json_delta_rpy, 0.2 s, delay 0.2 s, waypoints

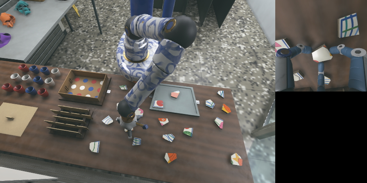R 467 24 11, 0 -1 -100, 72 -70 1, 52, tips 0 -34 135, 29 16 134, -30 17 135. Base. Camera 684 108 753, -52 -8 -85, -15 99 0

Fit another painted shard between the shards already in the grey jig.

{"arm": {"position": {"x": -0.9, "y": -0.6, "z": 14.4}, "rotation": {"roll": -0.3, "pitch": 0.4, "yaw": 7.9}, "grip": 0.37, "thumb": {"thumb_x": 0.0, "thumb_y": -0.3, "thumb_z": 0.0}, "index": {"index_x": 0.9, "index_y": 0.5, "index_z": 0.3}, "middle": {"middle_x": -0.4, "middle_y": 0.3, "middle_z": 0.3}}, "base": {"forward": -0.9, "left": 0.1, "turn_left": 0.0}}
